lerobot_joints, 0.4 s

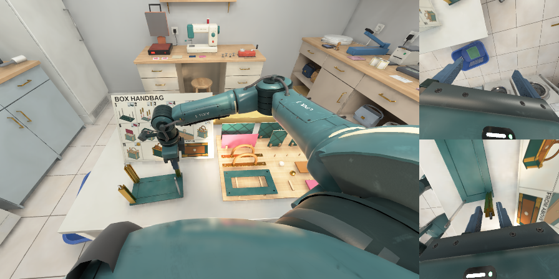R joints 80 28 -97 94 -100 79 -2, 458 -91 113, 0 0 -100, 94 -34 0, 32. L joints 130 55 -112 80 -70 105 -119, 476 377 426, 0 0 -100, -61 79 0, 110. Torso joints 476. Base. Head -29 46. Camera 100 -39 585, 61 -34 -72, -49 -87 0
{"right_j1.pos": 80.4, "right_j2.pos": 27.9, "right_j3.pos": -97.3, "right_j4.pos": 94.4, "right_j5.pos": -99.7, "right_j6.pos": 78.9, "right_j7.pos": -2.3, "right_grip.pos": 29, "left_j1.pos": 129.6, "left_j2.pos": 55.2, "left_j3.pos": -111.5, "left_j4.pos": 79.8, "left_j5.pos": -70.4, "left_j6.pos": 105.1, "left_j7.pos": -119.1, "left_grip.pos": 100, "t1.pos": 476.3, "forward.pos": 0.0, "left.pos": 0.0, "turn_left.pos": 0.0, "pan.pos": -29.2, "tilt.pos": 45.9}

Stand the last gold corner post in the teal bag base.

{"right_j1.pos": 84.5, "right_j2.pos": 30.4, "right_j3.pos": -94.4, "right_j4.pos": 97.8, "right_j5.pos": -95.4, "right_j6.pos": 83.4, "right_j7.pos": -2.5, "right_grip.pos": 32, "left_j1.pos": 129.6, "left_j2.pos": 55.2, "left_j3.pos": -111.5, "left_j4.pos": 79.8, "left_j5.pos": -70.4, "left_j6.pos": 105.1, "left_j7.pos": -119.0, "left_grip.pos": 100, "t1.pos": 476.2, "forward.pos": 0.0, "left.pos": 0.0, "turn_left.pos": 0.0, "pan.pos": -29.1, "tilt.pos": 45.9}
